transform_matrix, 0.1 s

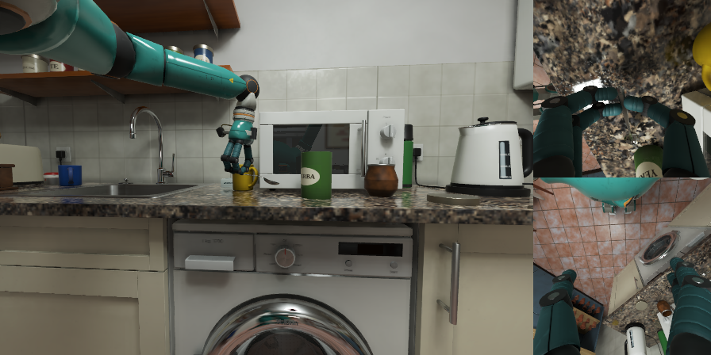R 304 16 390, 0 0 -100, 0 100 0, 126, tips 0 -75 146, 12 74 147, -12 74 147. L 461 542 64, -4 10 -99, 90 43 0, 4, tips 0 11 129, 12 -14 130, -12 -7 130. Camera 157 69 82, 65 76 -5, 76 -65 0
right matrix: -1.000 0.000 0.000 0.304 0.000 1.000 0.000 0.016 0.000 0.000 -1.000 0.390; gripper: 0.126; thumb: 0.000 -0.075 0.146; index: 0.012 0.074 0.147; middle: -0.012 0.074 0.147
left matrix: -0.424 0.905 -0.044 0.461 0.899 0.426 0.100 0.542 0.109 0.003 -0.994 0.064; gripper: 0.004; thumb: 0.000 0.011 0.129; index: 0.012 -0.014 0.130; middle: -0.012 -0.007 0.130

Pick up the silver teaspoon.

left matrix: -0.316 0.943 -0.101 0.479 0.914 0.331 0.234 0.535 0.254 -0.018 -0.967 0.099; gripper: 0.001; thumb: 0.000 0.009 0.128; index: 0.012 -0.013 0.130; middle: -0.012 -0.005 0.129
